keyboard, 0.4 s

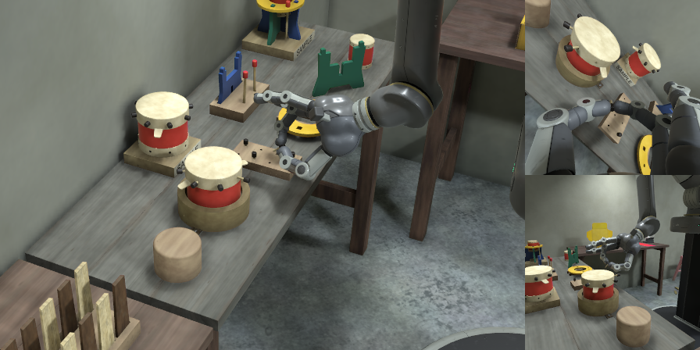R 60 915 1362, -80 55 24, -15 -57 81, 3, tips 0 -15 157, 30 95 176, 0 11 159, -30 107 171. Camera 1021, 2 58 81, 100 -3 0

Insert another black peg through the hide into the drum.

> a12 r2 s24 k14 q6 j16 x3
